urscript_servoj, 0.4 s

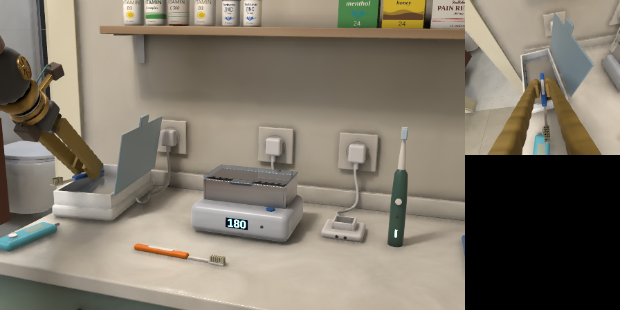R joints -46 23 122 -28 -15 -157, 638 677 112, 43 62 -66, 80 -59 -4, 11. Camera 582 -463 399, 31 92 -23, 95 -31 1
servoj([-0.7955, 0.3945, 2.1295, -0.4930, -0.2677, -2.7330])
rq_move(234)

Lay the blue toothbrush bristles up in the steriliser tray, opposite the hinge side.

servoj([-0.8271, 0.5087, 2.0038, -0.4558, -0.3553, -2.8265])
rq_move(255)
